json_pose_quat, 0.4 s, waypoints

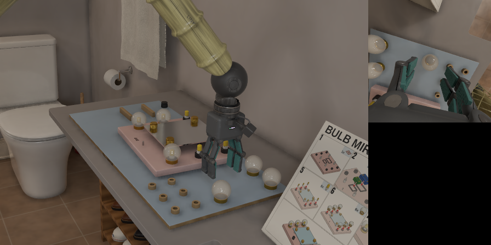R 640 -642 109, 0 1 -100, -98 17 0, 66. Camera -125 -1363 652, 61 70 -38, 76 -65 4
{"arm": {"position": [0.640, -0.642, 0.109], "rotation": [0.003, -0.642, 0.766, 0.005], "gripper": 0.066}}

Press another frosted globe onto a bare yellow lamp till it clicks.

{"arm": {"position": [0.640, -0.648, 0.099], "rotation": [-0.001, -0.642, 0.767, 0.000]}}
